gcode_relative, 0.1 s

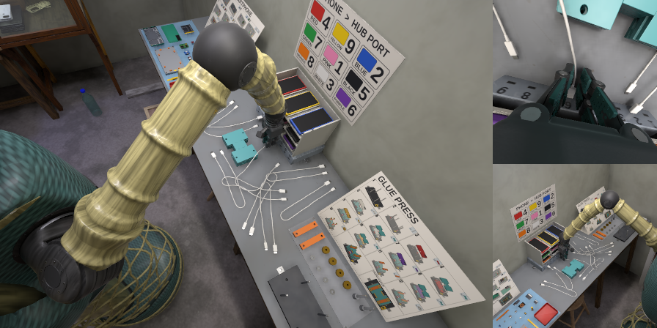R 807 -290 34, 8 -5 -100, 45 89 0, 15. Base. Camera 191 -501 943, 44 21 -87, 59 -80 10

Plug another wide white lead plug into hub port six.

G91 G1 X-0.2 Y0.8 Z-0.8 A0.1 B0.2 C0.0 S30.2
